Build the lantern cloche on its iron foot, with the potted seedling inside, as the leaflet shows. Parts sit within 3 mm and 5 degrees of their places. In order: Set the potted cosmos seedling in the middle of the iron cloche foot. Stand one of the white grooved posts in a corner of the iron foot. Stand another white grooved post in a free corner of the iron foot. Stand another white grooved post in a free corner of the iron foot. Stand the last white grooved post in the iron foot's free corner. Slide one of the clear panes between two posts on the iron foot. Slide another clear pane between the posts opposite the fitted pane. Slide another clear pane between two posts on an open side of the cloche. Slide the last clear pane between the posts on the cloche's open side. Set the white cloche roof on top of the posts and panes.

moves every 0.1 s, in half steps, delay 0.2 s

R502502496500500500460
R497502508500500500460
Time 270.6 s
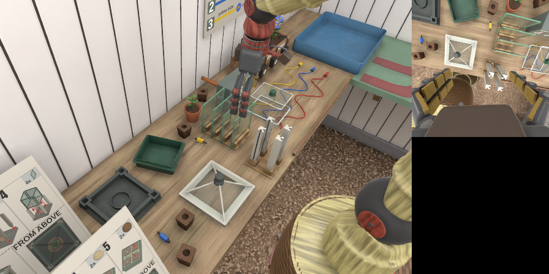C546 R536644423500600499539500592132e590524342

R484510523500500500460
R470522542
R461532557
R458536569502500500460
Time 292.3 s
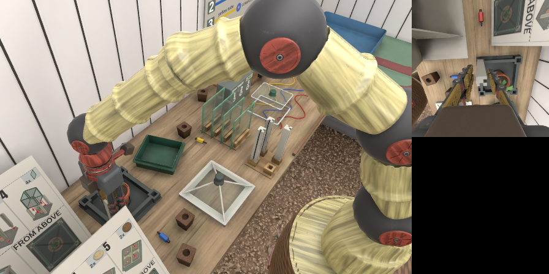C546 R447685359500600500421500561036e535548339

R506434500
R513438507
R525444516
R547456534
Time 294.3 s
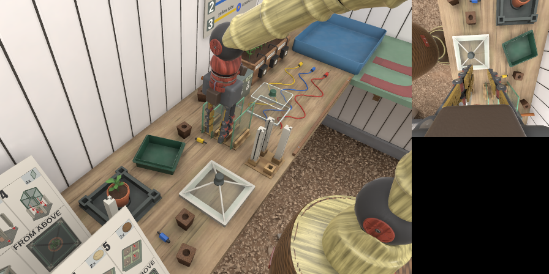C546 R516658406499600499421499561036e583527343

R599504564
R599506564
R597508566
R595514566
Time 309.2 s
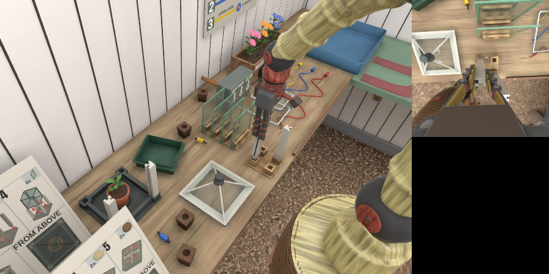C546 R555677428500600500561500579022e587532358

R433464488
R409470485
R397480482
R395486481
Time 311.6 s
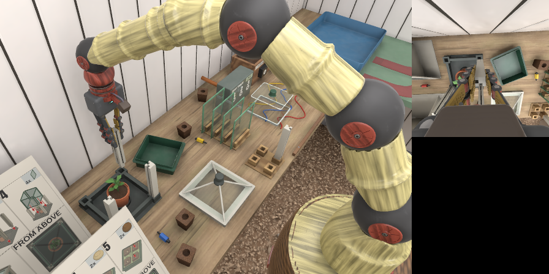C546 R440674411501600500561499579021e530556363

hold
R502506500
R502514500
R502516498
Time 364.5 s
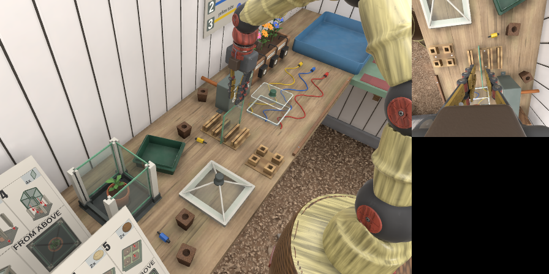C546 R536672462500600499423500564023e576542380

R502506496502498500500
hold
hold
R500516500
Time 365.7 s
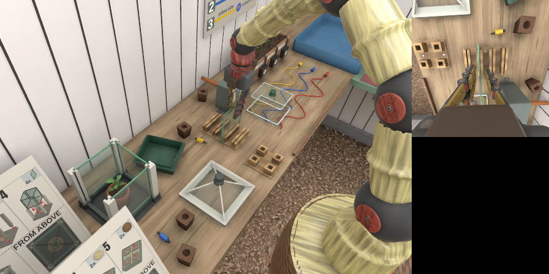C546 R535690463500600500421500561020e573550387

hold
hold
R500480498
R500460496
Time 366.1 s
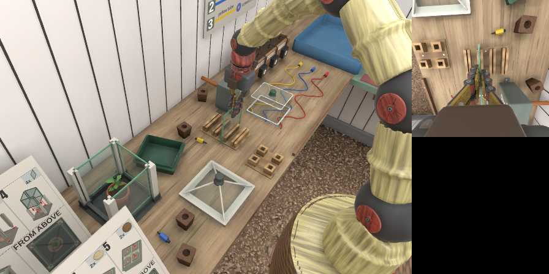C546 R536690463500600500421500561002e573550388

R502442496
R500436494500498500500
R487434483500492500500
R469438467500484500500
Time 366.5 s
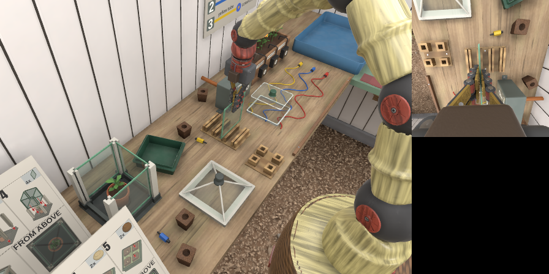C546 R535681463500600500421500561002e575547384

R448442452500476500500
R435444438498472500500
R427450432498470500500
R425454430500470500500
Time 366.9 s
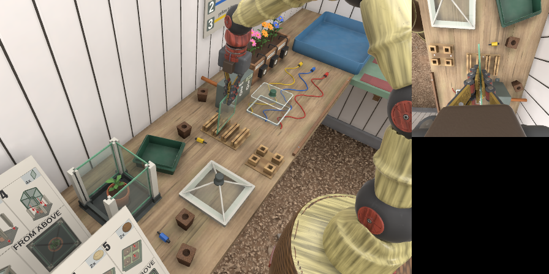C546 R529669457500600501415500552002e575540376

R424458428500468502500
R424458428498466502500
R424460428498464502500
R422464427498462500500
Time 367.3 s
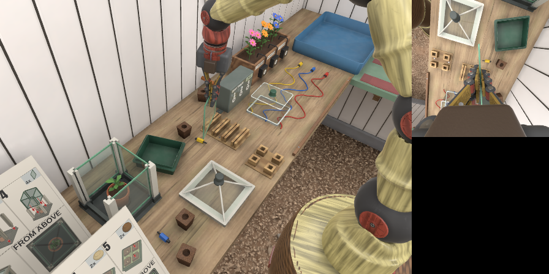C546 R510659441500600501404500529002e571536366

R422466425498462500500
R420466425498462502500
R422466427500462502500
R422466427500462502500
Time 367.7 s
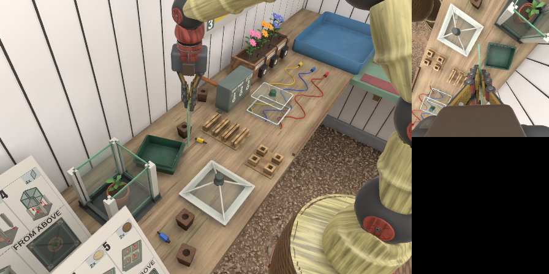C546 R496652428501600500400501505002e568533358

R420468425498462502500
R420470425498462502500
R420472427500464502500
R420472427500464502500
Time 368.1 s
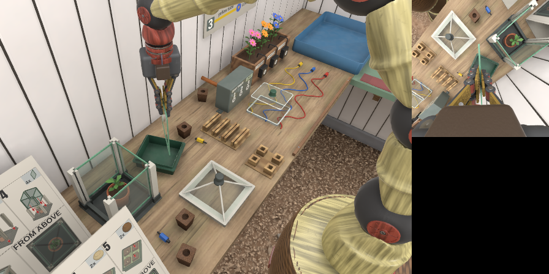C546 R476644411501600500404501473002e563533353

R422476425498464500500
R422478425498464502500
R420484425500466502500
R420486425500468502500
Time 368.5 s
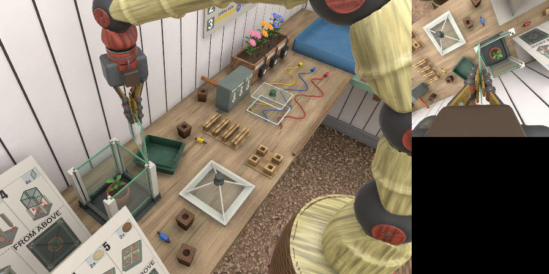C546 R458639396501600500414501449002e555534348

R422496425500470502500
R426504428498472502500
R439518439498476502500
R454526452500482502500
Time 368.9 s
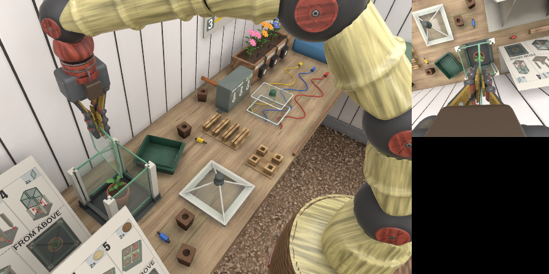C546 R440637380500600501429501430002e545538344

R474530472500488502500
R491526487500492502500
R502516498
hold
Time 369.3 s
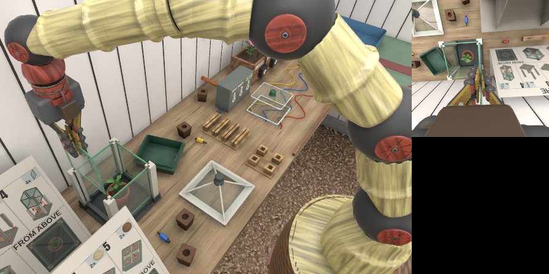C546 R431642370500600500438501422002e537543342

R504498502
hold
R502502500
R504508500498500500500
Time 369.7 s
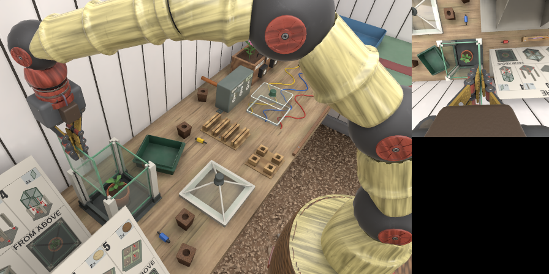C546 R431644370500600500439500421002e536543342

R506514500
R506516502498500500500
R504512500
R504510500
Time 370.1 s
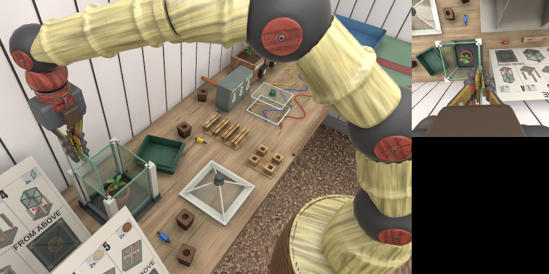C546 R431646370500600499439500421002e536544342

R504508500
R504504500
R504500500
hold
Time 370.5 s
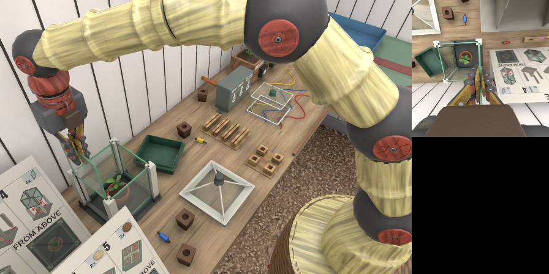C546 R431648370500600499439499421002e535545342

hold
R504514500
R504534500
R502564500
R502584502
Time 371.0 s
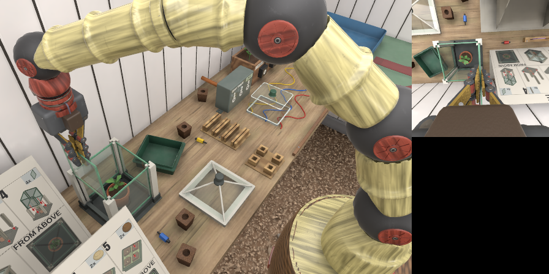C546 R431651370500600499439499421002e535545342

R504594500
R502588500
R504578500
R506566500
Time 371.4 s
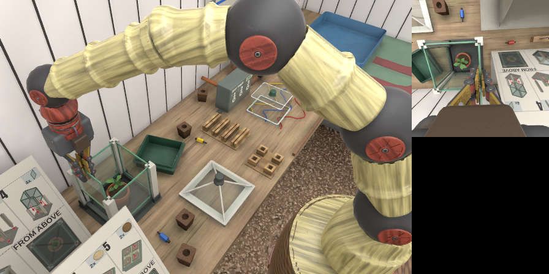C546 R431668370501600499439500421002e530550344

R506548500
R504538500
R502522500
R502514500500500502514
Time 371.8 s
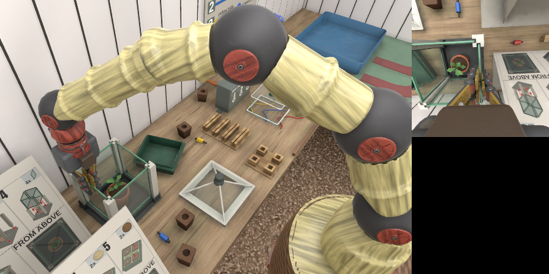C546 R431682370500600499439500421002e526556345

hold
hold
hold
hold
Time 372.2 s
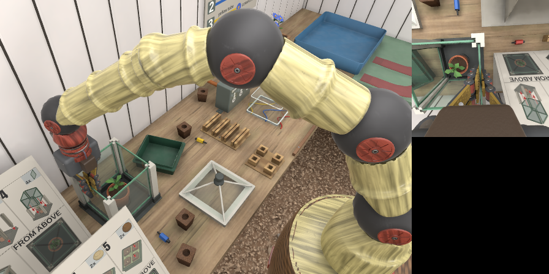C546 R431684370500600499439499421005e524557345

hold
hold
hold
R504480500
R504462500500500500530
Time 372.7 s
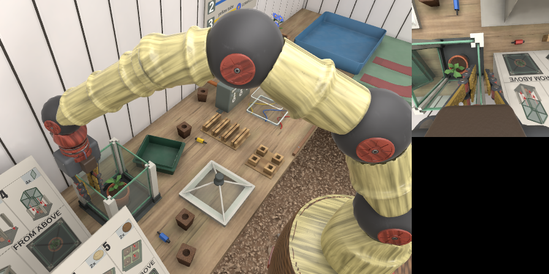C546 R431684370500600499439499421020e525557345

R504444500
R506440500500502500500
R518436503500510500500
R535438509500520500500
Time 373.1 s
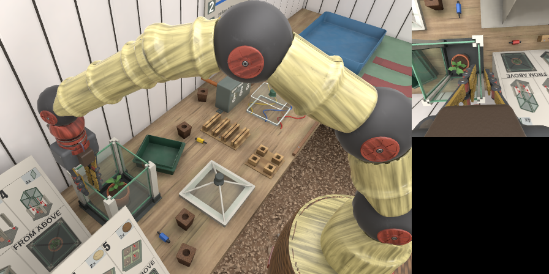C546 R431676370500600499439499421020e527554345

R559446517500528500500
R576456522500534500500
R584472523500536500500
R584484523500536498500
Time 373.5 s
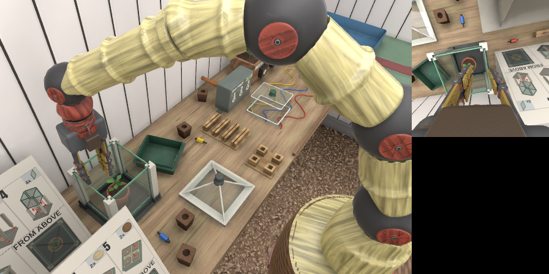C546 R440664373499600500427499432045e536546344

R584494523498536498500
R580500523498538498500
R578504522500538498500
R576506522500536498500
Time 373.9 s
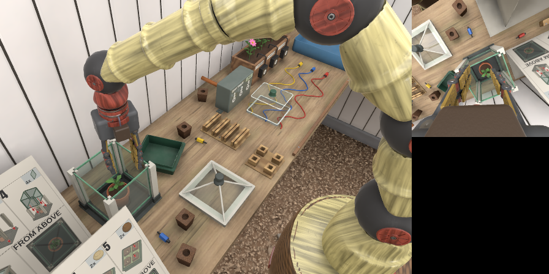C546 R457661377499600499411499454050e549538343

R577506520500536498500
R577508520500536498500
R577512520500536498500
R577512520500536500500
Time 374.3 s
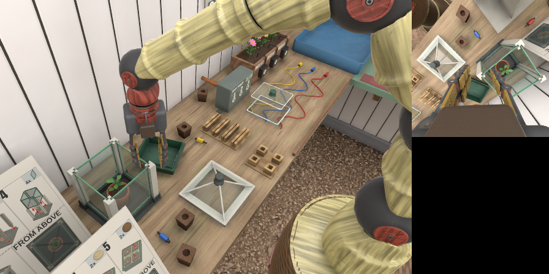C546 R473662382499600499402499480050e559534343

R574514522500536500500
R577516520500536498500
R577520520500536498500
R576522522502536498500
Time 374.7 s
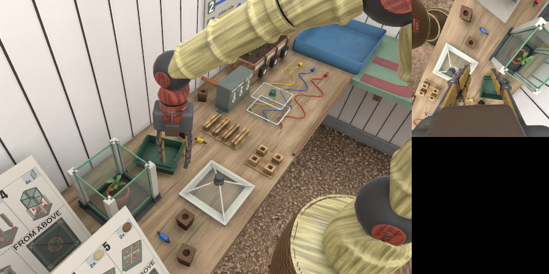C546 R489665386499600499400499507050e568531343

R578526522500536498500
R578530522500536498500
R576538522500536498500
R574544522500534500500
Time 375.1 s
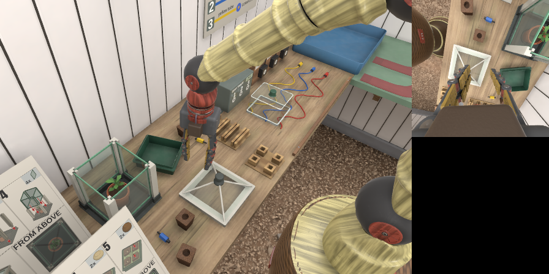C546 R505670391499600499406500533050e575530343

R561550519502530500500
R545550514502524498500
R525544508500518498500
R514534503500512498500
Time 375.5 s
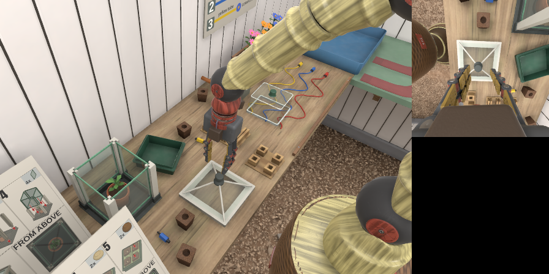C546 R519680395499600500416499555050e578531345

R506518498
hold
hold
R504498498
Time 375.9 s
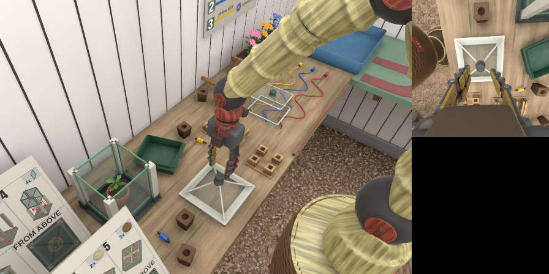C546 R521686396501600500421501561050e575534349

hold
hold
R502500500
hold
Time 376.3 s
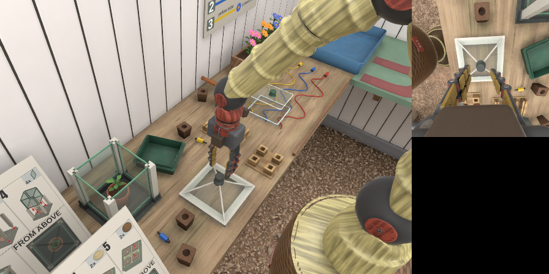C546 R521686396501600500421500561050e575534349

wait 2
R504518500
R504536500
R504554500
R500558500500500502467
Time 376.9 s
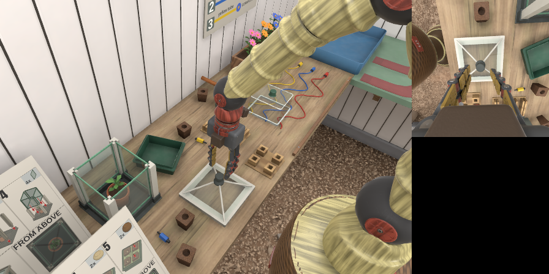C546 R521687396500600500421500561050e574534349

R502550500
R504534498
R504516498
hold
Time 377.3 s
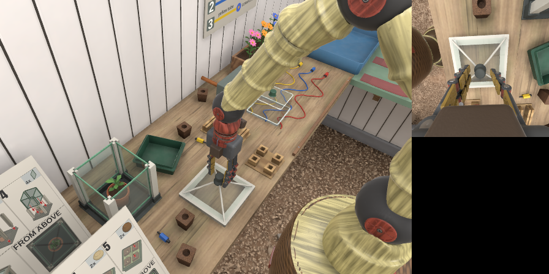C546 R521697396500600499421501561050e568539355

hold
hold
hold
hold
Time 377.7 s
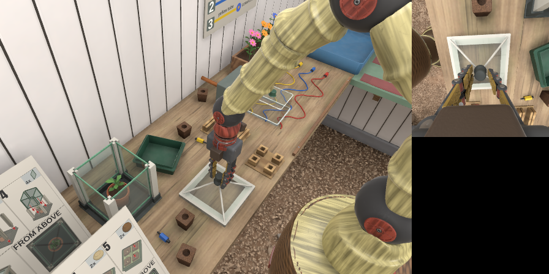C546 R521700396500600500421500561033e567540356

hold
hold
R502484498
R502464498
